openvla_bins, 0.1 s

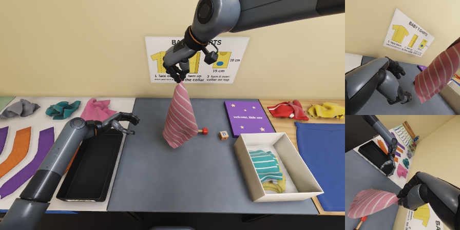R 23 -126 508, 17 44 88, -97 -6 22, 0, tips 14 39 124, 24 49 125, 6 52 126, -13 48 121. L -177 51 683, 89 38 26, -13 75 -65, 50, tips 17 -13 124, 27 -80 125, 6 -80 125, -16 -81 121. Base. Head 0 49. Camera 748, 0 -66 -75

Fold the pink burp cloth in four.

128 128 128 130 124 122 1 128 128 128 128 128 128 128 128 128 128 128 128 128 128 129 128 129 129 133 128 128 128 128 128 128 128 128 128 128 128 128 128 128 128 128 128
